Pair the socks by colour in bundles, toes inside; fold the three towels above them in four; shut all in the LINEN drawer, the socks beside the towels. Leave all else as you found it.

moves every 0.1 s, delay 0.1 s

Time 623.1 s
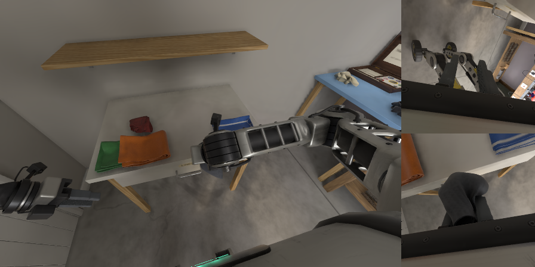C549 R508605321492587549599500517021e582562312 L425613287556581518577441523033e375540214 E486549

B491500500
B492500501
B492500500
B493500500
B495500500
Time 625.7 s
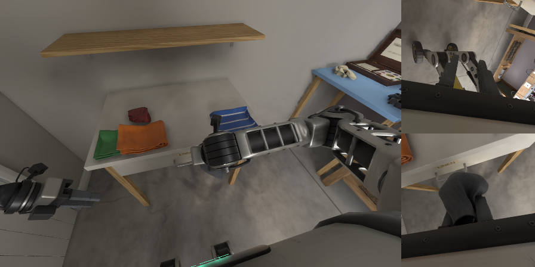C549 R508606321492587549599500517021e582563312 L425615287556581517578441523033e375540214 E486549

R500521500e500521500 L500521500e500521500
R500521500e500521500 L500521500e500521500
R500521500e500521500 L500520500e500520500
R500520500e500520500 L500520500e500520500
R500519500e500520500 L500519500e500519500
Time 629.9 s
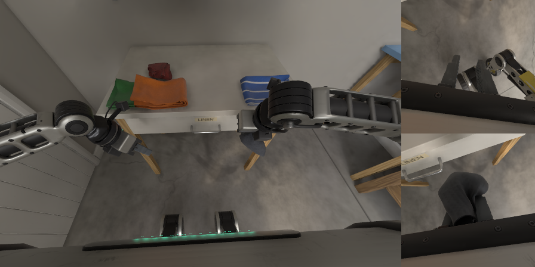C554 R541593322501591541600500497021e611550289 L458609313535592516580479444029e381553259 E497554

R512492502497500500500 L516497508509511507500
R512492502498500500500 L516497508508511507500
R512493502498500500500 L516497509508511507500
R512492502498500500500 L516497508508512508500
R512492502498500500500 L515497508509512508500
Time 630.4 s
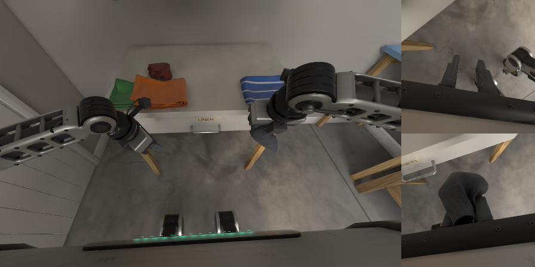C554 R548588323501593537600500497021e616546284 L466607317526593524568500426029e387558269 E497554

R512492502498500500500 L516498509509511507500
R510492503498500500500 L518502510510511506500
R509493504498501500500 L521506512511511506500
R509493504498500500500 L522508512512511506500
R510493504498500500500 L523508512512511506500
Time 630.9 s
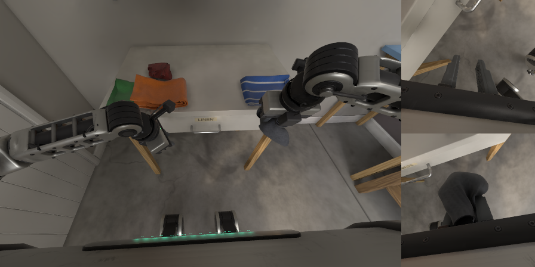C554 R554584324501594533600500497021e620542281 L477608323521590537549523416029e396563278 E497554

R509492504498500500500 L523508512512511506500e519507514
R509492504498500500500 L523508513512511506500e519505514
R510493504498500500500 L522508512512510506500
R510493504498500500500 L522508512512510506500
R509492504498500500500 L523508512512511507500
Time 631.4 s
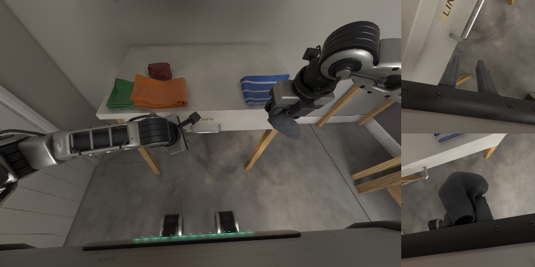C554 R559580326500596529600500498021e622539278 L489613330520582553527547416029e407567285 E497554

R509492504 L523507512512511506500
R509493504498500500500 L523507512512511506500
R508493504498500500500 L521507510511511506500
R505496503 L513504506507507504500
hold
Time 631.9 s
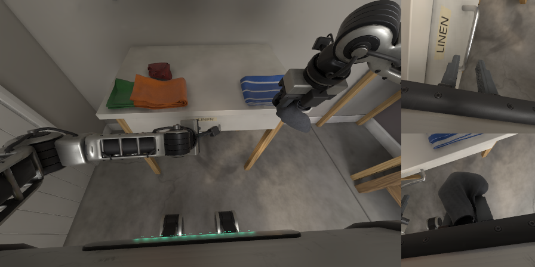C554 R564576329500597526600500497021e623537276 L501617336523572565503566425029e417570290 E497554

R500500500 L500500500
hold
hold
L501505505
L502510510499499499500
L504512511
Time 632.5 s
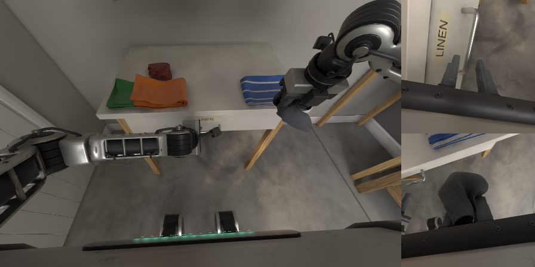C554 R564576329500597526600500497021e623537276 L502618338523572566503567426029e418571290 E497554

L504511511
L504511510
L503511509
L502507506
hold
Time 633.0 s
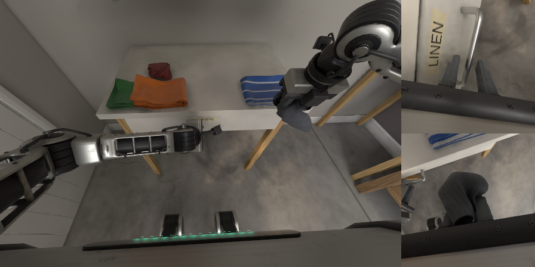C554 R564576329500597526600500497021e623537276 L504624343523572565504566425029e422572291 E497554

hold
hold
L500500500500500500471
hold
hold
hold
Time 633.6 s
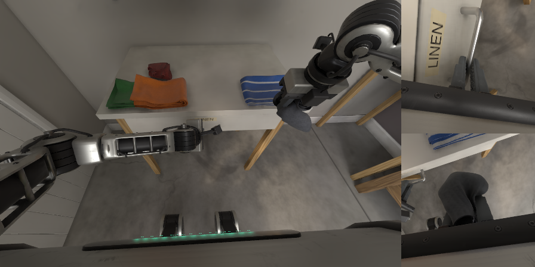C554 R564576329500597526600500497021e623537276 L504624344523572565504566425010e422572291 E497554

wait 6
L500500498
L500500496
L500499494
L500499493
L500499493
L500499493
L500499492
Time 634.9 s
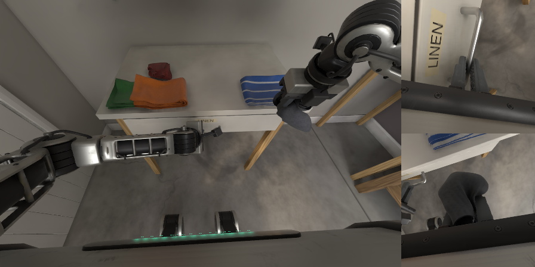C554 R564576329500597526600500497021e623537276 L504624341523572565504567425010e422573290 E497554

L500499492
L500499493
L500499493
L500499493501500500500e499499501
L500499494
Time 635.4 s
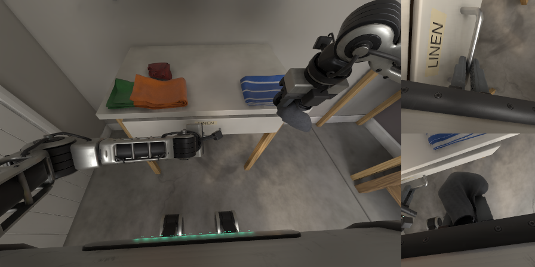C554 R564576329500597526600500497021e623537276 L504624338523572565504567425010e422574289 E497554

hold
hold
L500499491499501500500
L500499483498501500500
L501499479497500501500
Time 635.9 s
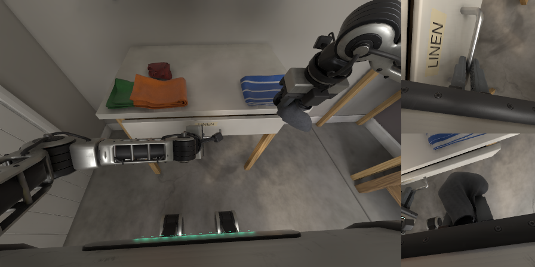C554 R564576329500597526600500497021e623537276 L504624336523572566504567426010e421573289 E497554

L501499479497500501500
L500499480497501500500
L500499480497501500500
L500499480
L500499480498500501500
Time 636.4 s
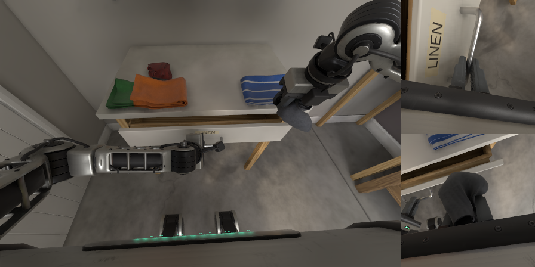C554 R564576329500597526600500497021e623537276 L505624326524575562504563423010e420576287 E497554

L500499480497501501500
L500499480497501501500
L500499480497501501500
L500499480497501501500
L500499481496501501500e501500500
